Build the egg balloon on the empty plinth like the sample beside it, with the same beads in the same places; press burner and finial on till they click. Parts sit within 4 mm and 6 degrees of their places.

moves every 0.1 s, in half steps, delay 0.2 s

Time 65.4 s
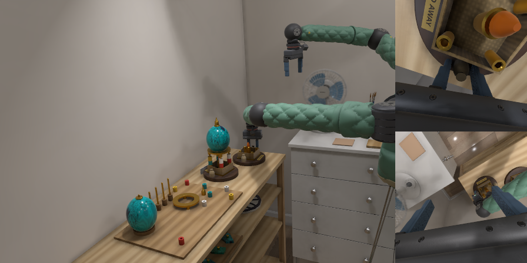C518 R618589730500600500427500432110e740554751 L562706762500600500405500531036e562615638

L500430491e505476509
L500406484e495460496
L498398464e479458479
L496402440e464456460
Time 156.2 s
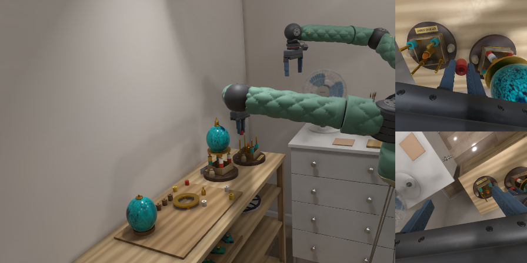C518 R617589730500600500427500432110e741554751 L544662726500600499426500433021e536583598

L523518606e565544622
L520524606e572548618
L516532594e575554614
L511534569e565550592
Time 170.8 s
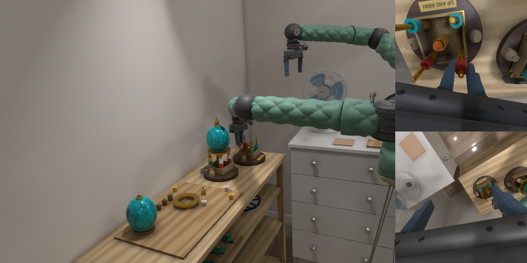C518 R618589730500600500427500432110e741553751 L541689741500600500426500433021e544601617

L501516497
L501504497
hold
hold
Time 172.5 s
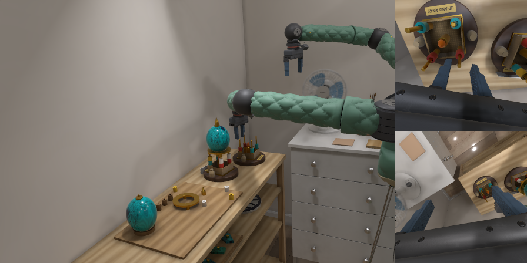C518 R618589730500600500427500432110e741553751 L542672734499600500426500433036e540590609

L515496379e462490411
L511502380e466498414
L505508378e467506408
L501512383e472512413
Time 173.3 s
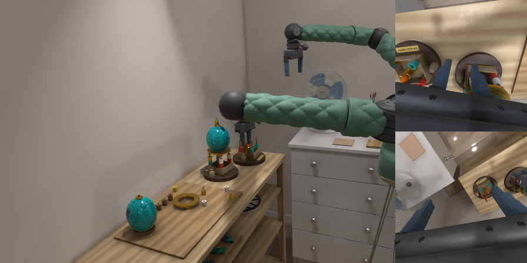C518 R617589729500600500427500432110e741553751 L545673688499600501426500433036e526586566

L476522383e490518405
L472524388e494522407
L469524391e498524410
L463528392e501524412
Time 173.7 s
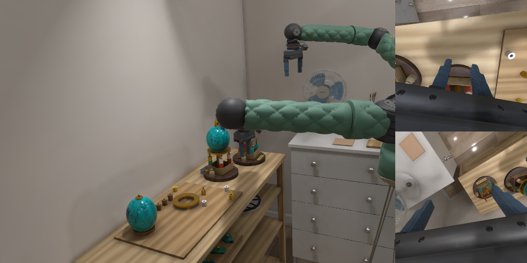C518 R617589729500600500427500432110e741554751 L540678664500600501426500433036e524588543

L460530394e505524410
L455532399e508528415
L452536401e511528421
L448540407e512526431
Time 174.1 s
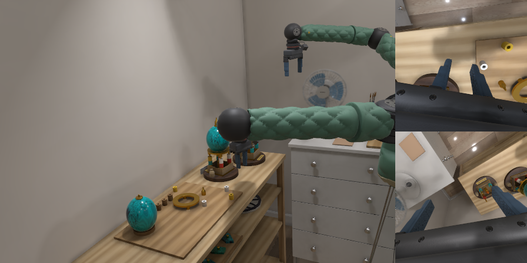C518 R617589729500600500427500432110e740554751 L531685643500600501426500433036e525593521

L445546414e512526443
L455548431
L469544457
L485534477
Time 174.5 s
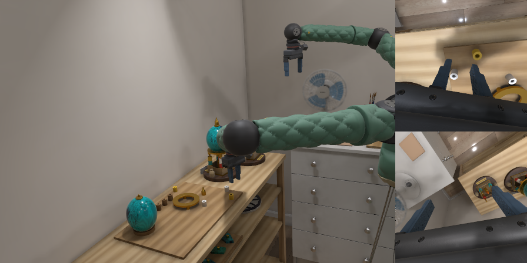C518 R617588729500600500427500432110e741554751 L521693627500600500426500433036e528598506

L496514493
hold
hold
hold
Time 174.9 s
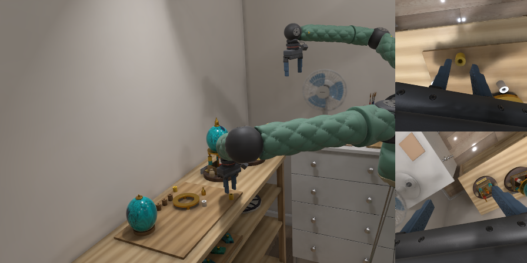C518 R617589729500600500427500432110e741554751 L518700623500600500426500433036e529600504

L502496499
hold
L502496503
hold
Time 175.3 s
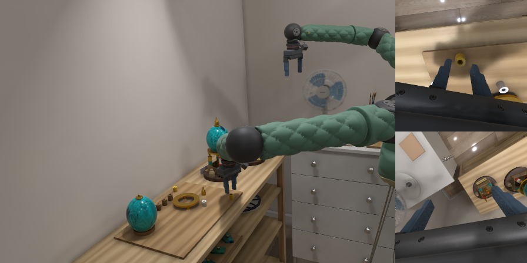C518 R617589729500600500427500432110e740554751 L518699622500600500426500433036e529600504

hold
hold
hold
L504510500
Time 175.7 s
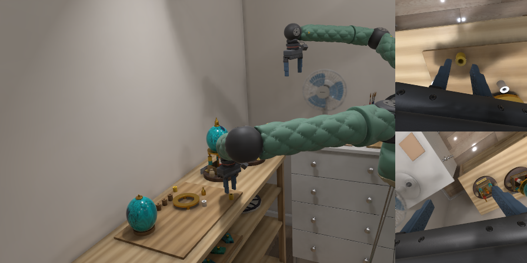C518 R617589729500600500427500432110e741554751 L518699623500600500426500433036e528600504

L504522500499500498500
L504528500
L503526501
L504524500e493504524
L503516498
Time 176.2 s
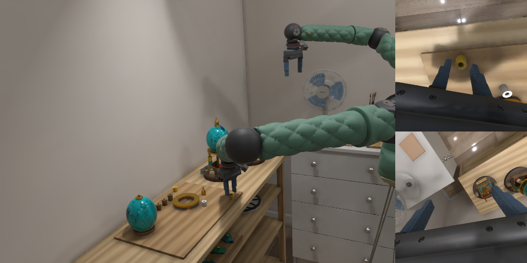C518 R617589729500600500427500432110e740554751 L518705623501600500426500433036e528601506

L502506499
hold
hold
hold
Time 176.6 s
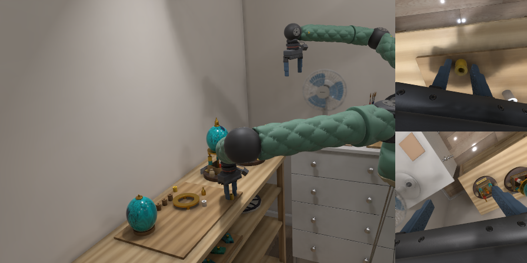C518 R617589729500600500427500432110e741554751 L518708623501600500426500433036e528601507

L503496501500500500481
hold
hold
hold
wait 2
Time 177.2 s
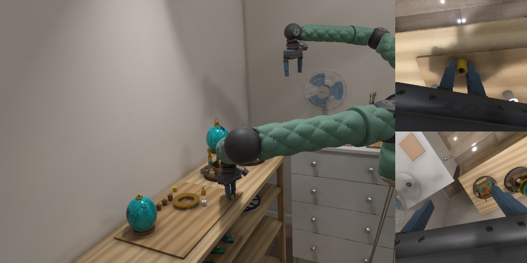C518 R617589729500600500427500432110e741554751 L518708623501600500426500433021e528601507

L504484503501500502494
L508464510
L515444531
L526432559
L532432583e482474583
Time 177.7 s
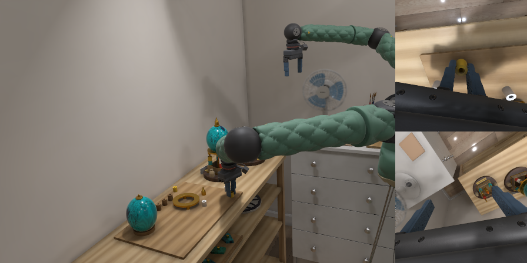C518 R617589729500600500427500432110e741554751 L520701627500600500426500433021e527600508

L536434594e482468599
L537442596
L539442599
L538446598
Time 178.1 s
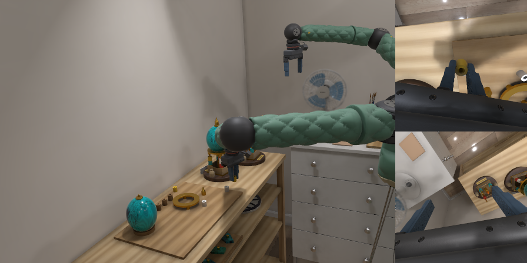C518 R617589729500600500427500432110e740554751 L526688646500600500426500433021e525594523

L538448598e495478610
L539450599e499478613
L540452601e502484611
L539456602e507486611
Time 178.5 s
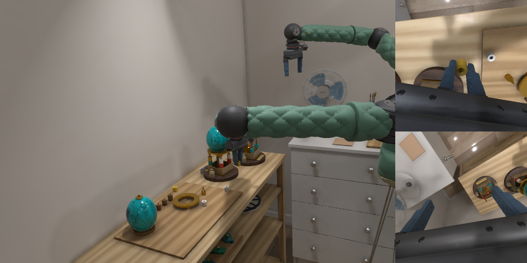C518 R617589729500600500427500432110e740554751 L534678666500600500426500433021e524589542

L540456604e511486615
L540456604e516488615
L540460601e520490615
L540464601
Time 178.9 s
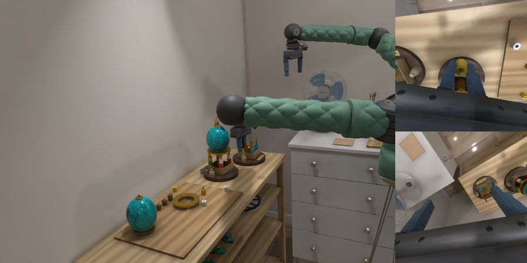C518 R617589729500600500427500432110e740554751 L541671686500600500426500433021e526585563

L540464604
L539468602
L539474602e538502614
L540480604e544504615
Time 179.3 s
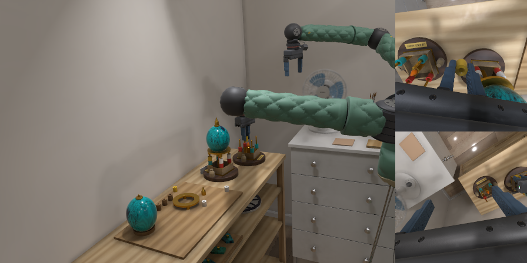C518 R617589729500600500427500432110e741554751 L549664710501600500426500433021e531583584

L540490604e548512615
L535506588
L522524556
L511526528
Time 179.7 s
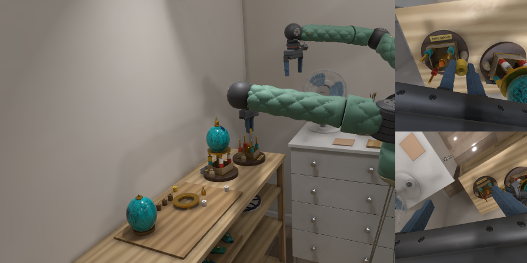C518 R618589730500600500427500432110e741554751 L557664730500600499426500433021e539582604

L501514506
hold
hold
hold
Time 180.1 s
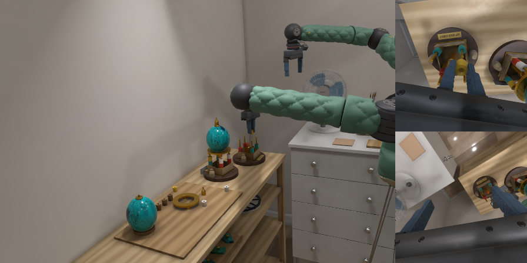C518 R617589729500600500427500432110e740553751 L557667732500600500426500433021e541585608

hold
hold
L500498496
hold
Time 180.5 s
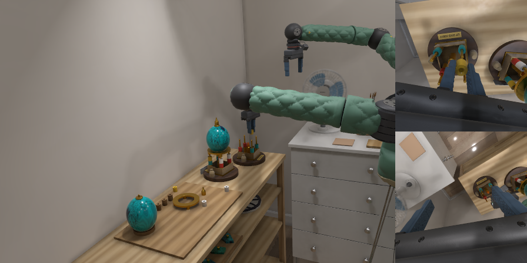C518 R618589730500600500427500432110e741554751 L558667732500600500426500433021e541585608

hold
hold
hold
L499506498
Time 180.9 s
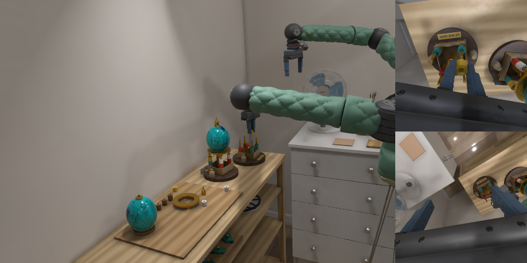C518 R618589729500600500427500432110e741553751 L557667732500600500426500433021e541585608

L496514497
L498518497
L498520497
L500532496
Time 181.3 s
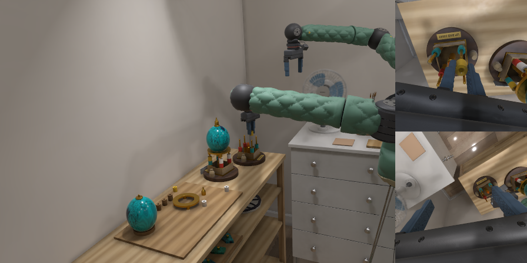C518 R618589730500600500427500432110e741554751 L557670732500600500426500433021e541587608

L500544496e508532523
L501548497501500502500
L501550497
L501550497
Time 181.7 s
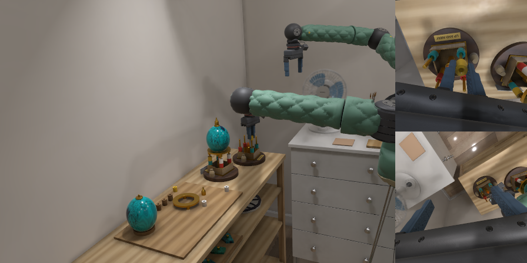C518 R618589730500600500427500432110e741553751 L557679732500600500426500433021e541590609

L500548496
L501532497
L500518496
L501502497
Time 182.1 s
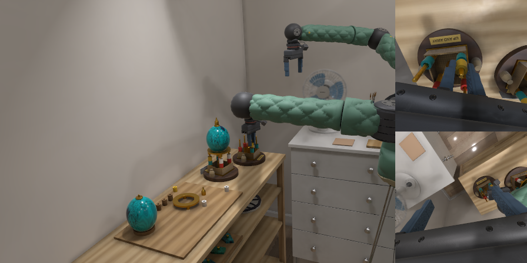C518 R617589730500600500427500432110e741553751 L557688732500600500426500433021e541596610

hold
hold
hold
L498498497500498500515
hold
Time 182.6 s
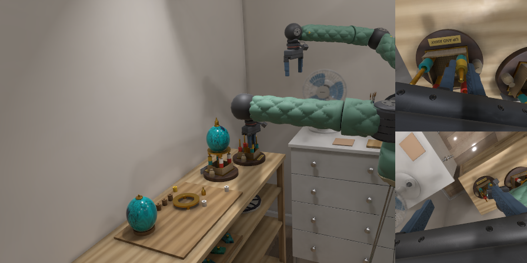C518 R618589730500600500427500432110e741554751 L557688732500600500426500433021e541597611

L499498498500500500500
L501498497
L501492497
L500472496e507498512
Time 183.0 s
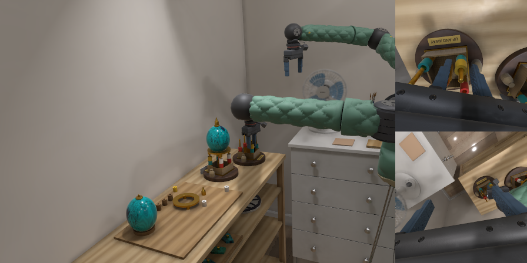C518 R618589730500600500427500432110e741554751 L557689732500600500426500433036e541597611

L500448496e507480508
L501430493
L498424485
L490426457
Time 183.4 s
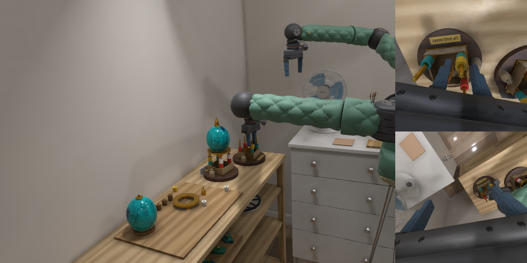C518 R618589730500600500427500432110e741553751 L557682732499600500426500433036e540592609

L481436428500498500500e475474443
L468448406500496500500e468478426
L463456397499496498500e468482417
L455466395499496498500e469490416
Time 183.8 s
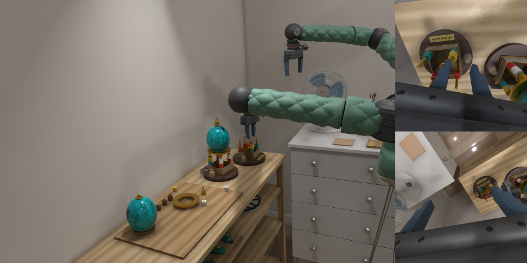C518 R618589730500600500427500432110e740553751 L554669722499600500426500432036e535584596

L450474397500496500500e472496413
L446482402500496500500e475504413
L438486402499496498500e477508414
L430490404499496498500e481510417
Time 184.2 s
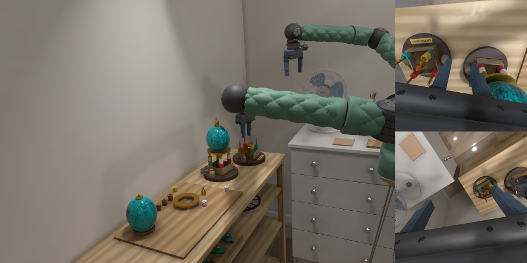C518 R618589729500600500427500432110e741554751 L545663702499600501428500430036e529581575

L428496412500496500500e486512425
L423504415498494501500e488518433
L420506421e491520439
L413512427498496501500e493522447
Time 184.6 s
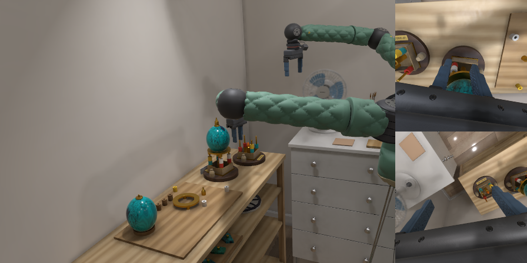C518 R617589729500600500427500432110e741554751 L528662681500600501431500428036e525582555

L412516432500496500500e495524457
L406522438500496500500e495528466
L404526443500496500500e496526477
L404530451498496501500e497526490
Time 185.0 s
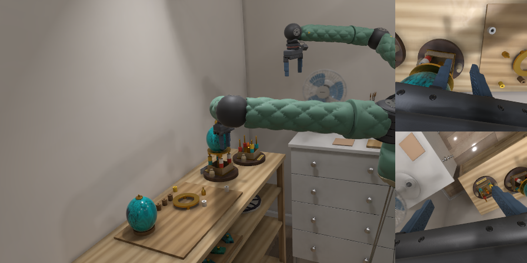C518 R617589729500600500427500432110e741554751 L512665668500600500433501426036e524585542

L402532456498496501500e497528502
L403536465500496500500e496530514
L401540470501496502500e496530525
L402542477501496502500
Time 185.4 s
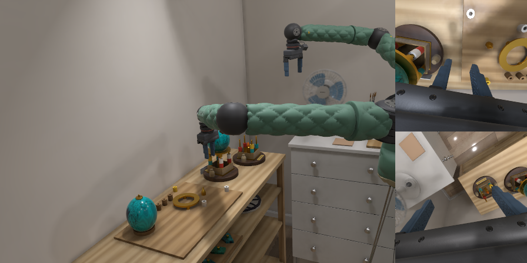C518 R617589729500600500427500432110e741554751 L492672658501600500435500424036e524590538

L402546481499496503500
L404552487498496501500
L407554493501496502500
L409560498501496502500e499550581
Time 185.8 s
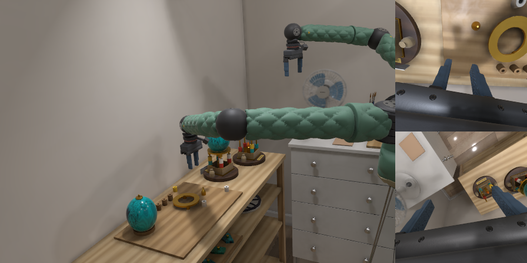C518 R617589729500600500427500432110e741554751 L468683653501600499437500422036e523596542

L416562501e502550590
L441554505
L465544503
L486522503
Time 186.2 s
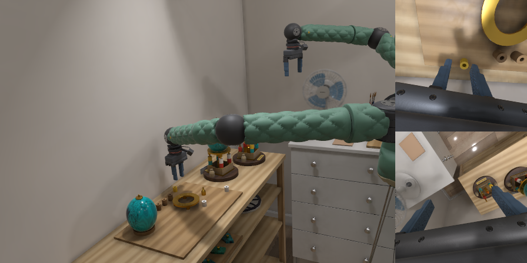C518 R617589729500600500427500432110e741554751 L452695653501600500438500421036e523604553

hold
hold
hold
L503496501
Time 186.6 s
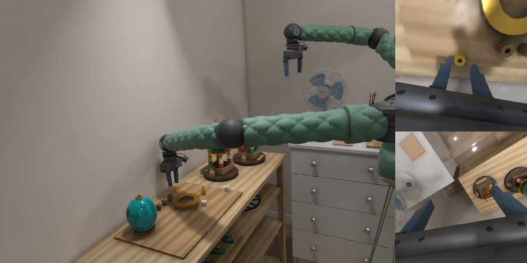C518 R617589729500600500427500432110e741553751 L449700654500600500438500421036e523606556

hold
L504504503
L506514503
L508522502
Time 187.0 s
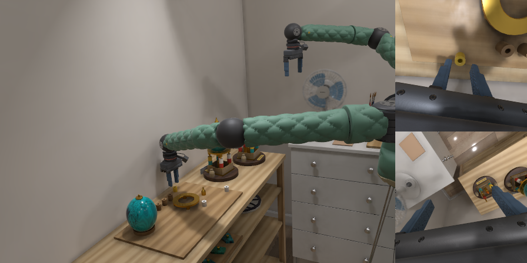C518 R617589729500600500427500432110e741554751 L449700654500600500438500421036e523607556

L504526500
L504524500
L504518500
L504510500
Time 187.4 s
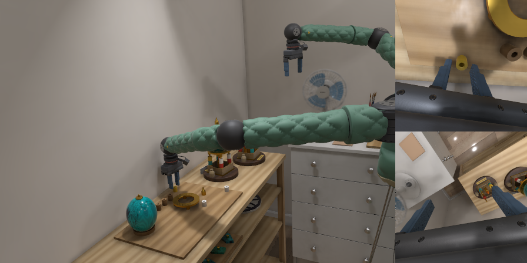C518 R617589729500600500427500432110e741553751 L450706654500600500438500421036e523610557

hold
L502498499
hold
hold
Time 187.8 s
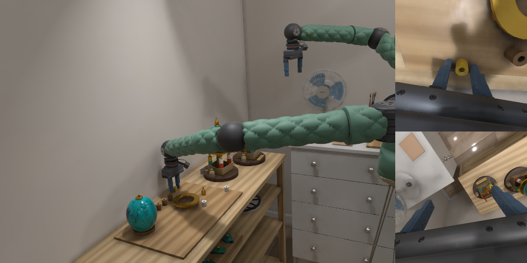C518 R617589729500600500427500432110e741553751 L450708654500600500438500421036e524611558

hold
L504494500
L504492500
L504492500
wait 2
